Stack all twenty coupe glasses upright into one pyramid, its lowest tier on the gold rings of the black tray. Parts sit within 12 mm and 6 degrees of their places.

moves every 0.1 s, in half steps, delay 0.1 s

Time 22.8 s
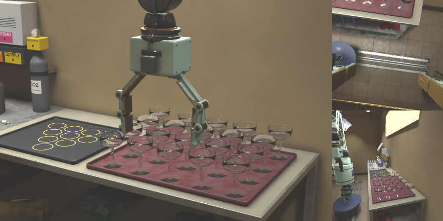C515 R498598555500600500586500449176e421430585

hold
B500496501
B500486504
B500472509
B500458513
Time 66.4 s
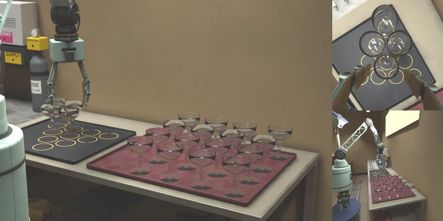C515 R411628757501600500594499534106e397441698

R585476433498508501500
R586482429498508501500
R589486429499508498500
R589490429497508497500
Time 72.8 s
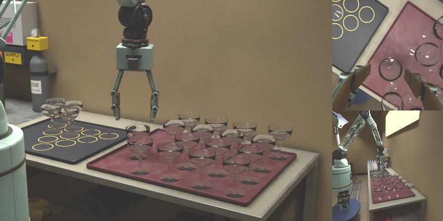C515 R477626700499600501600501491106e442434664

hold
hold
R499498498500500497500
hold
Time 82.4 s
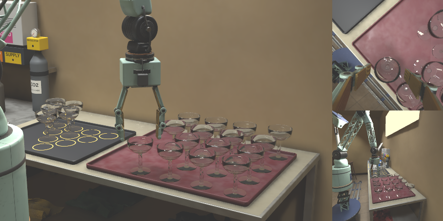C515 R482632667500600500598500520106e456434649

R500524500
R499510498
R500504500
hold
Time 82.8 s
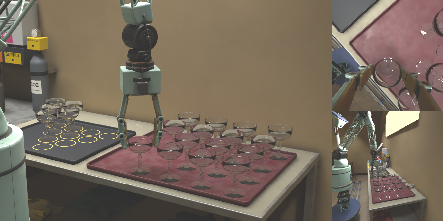C515 R482638667500600500598500520090e460438652

R500500500500500500485
hold
hold
hold
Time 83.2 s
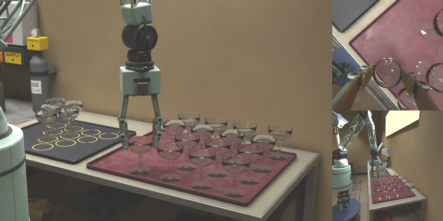C515 R482638667500600500598500520082e460438652

R500496500
R500476500500500500490
R497452503
R485440513
R469444529500498500500
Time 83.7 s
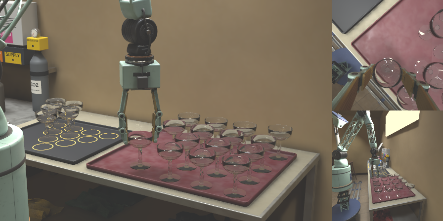C515 R481632667500600500598500520082e456435650

R448458550
R430468568500496500500
R420478579501494502500
R417484582
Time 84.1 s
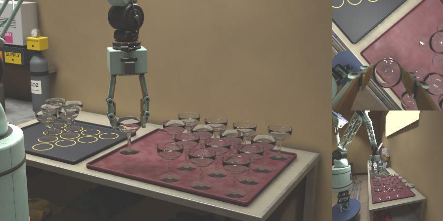C515 R470623678502600499598498522082e442427652

R417490582503494503500
R417496582501494504500
R416498580502494506500
R416500580504494505500
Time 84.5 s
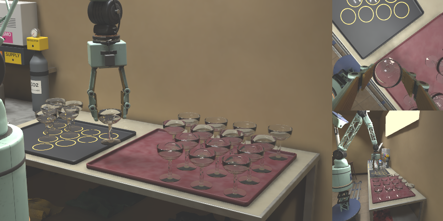C515 R453621694502600498597498525082e428426662

R414502581504494505500
R416504583504494505500
R416508583504494505500
R416510580504494505500
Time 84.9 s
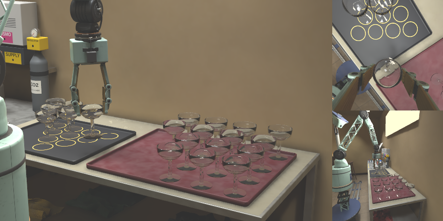C515 R435622711502600498596499529082e416427672

R417512582504494505500
R419516580
R420520579503496503500
R427526571503496503500
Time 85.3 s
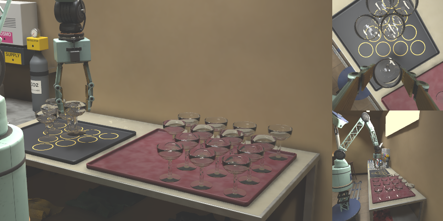C515 R418624727501600498595499532081e404431682

R445530555
R465528536504498505500
R485518516
R495508507
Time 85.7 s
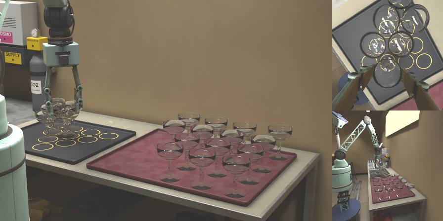C515 R408630737501600499594500535081e397436692

hold
hold
R502514499
R502528499
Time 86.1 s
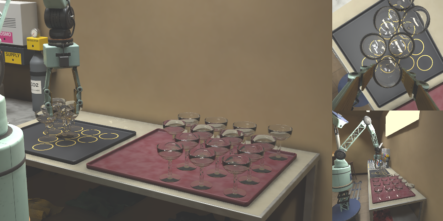C515 R407631737500600500594500535081e397437693

R501534502
R500528500
R500518500
R500514500502500499525
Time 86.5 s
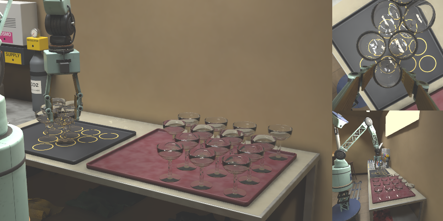C515 R408637737500600500594500535081e399441698

hold
R500502500500500500500
hold
R500500500
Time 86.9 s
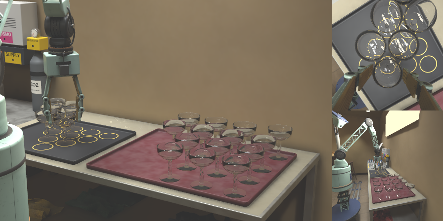C515 R408638737500600500594500535100e399442699

hold
hold
hold
R500474500
R504450499
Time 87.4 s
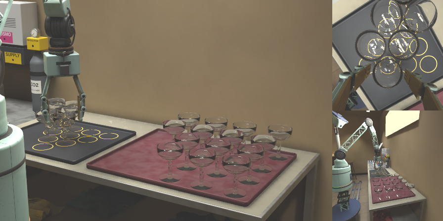C515 R408638737500600500594500535106e399442699

R520436493500502500500
R545446491
R576458485498504501500
R598464476498506501500
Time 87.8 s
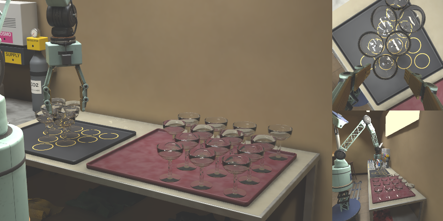C515 R412627736500600500594500534106e400435690

R613476475500508500500
R615482475499510498500
R614488473497510497500
R617492473499510496500
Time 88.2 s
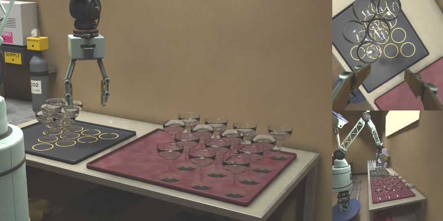C515 R433621731498600501596501529106e413432681

R617494473499510496500
R617496473499510496500
R617500473499508496500
R616502472499508496500
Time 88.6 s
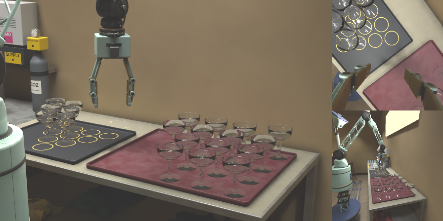C515 R457620727498600501597502522106e427433676

R617504473499510496500
R615508475499510496500
R617510473499508496500
R617514473499508496500
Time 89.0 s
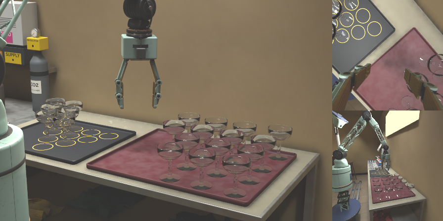C515 R480620721498600501599502516106e440437671

R614518476498508494500
R605522475498506494500
R579528482499504496500
R552530487499504496500
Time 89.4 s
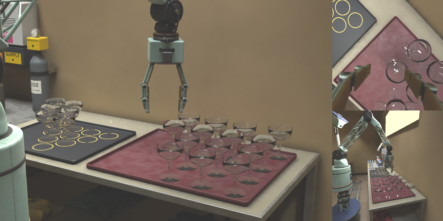C515 R503623716498600500599502511106e454443668

R523520496
hold
hold
hold
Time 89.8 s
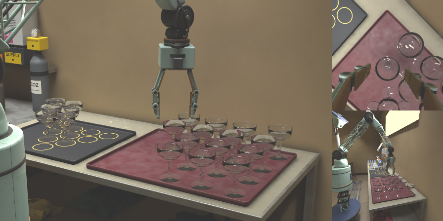C515 R510627715499600500600501509106e459447669

R500516500
R500530500502500499500
R500544500
R499544498500500500483
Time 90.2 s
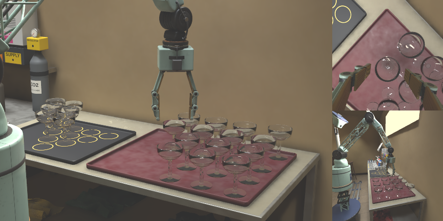C515 R510630715500600500600500509106e460448670

R499536498
R500526500
hold
hold
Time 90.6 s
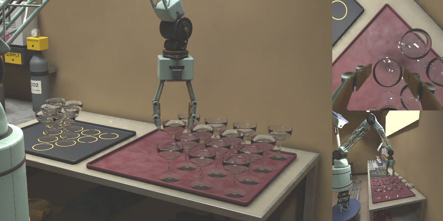C515 R510638715500600500600500509093e464453673

hold
R500500500500500500485
hold
hold
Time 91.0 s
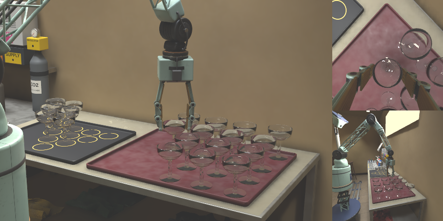C515 R510638715500600500600500509084e464453673

hold
R500488500
R500464500
R487442500
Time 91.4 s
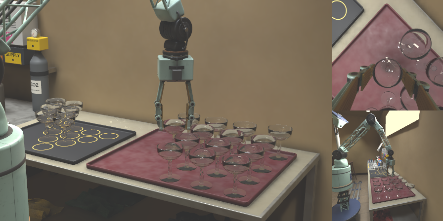C515 R510637715500600500600500509083e463453673

R466434503500504500500
R438438508500506500500
R413444509500508500500
R396452510498510501500
